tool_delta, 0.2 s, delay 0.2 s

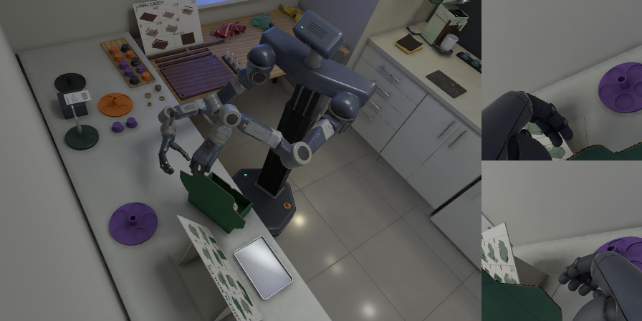R -69 1156 828, 71 34 -62, -66 0 -75, 76, tips 15 1 125, 21 92 126, 4 92 125, -13 93 122, -27 91 108. L 17 1018 722, 0 100 0, 61 0 79, 22, tips 15 -28 125, 24 -65 125, 7 -66 125, -10 -40 66, -21 -39 59. Base. Camera 1334, 13 79 60, 99 -16 0

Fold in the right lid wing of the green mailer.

R506497517500500499499t500501500i500500500m500499500r500500500l500502499 L502503540500500501488t500494500i500505500m500506500r500500499l500500500 B500500500
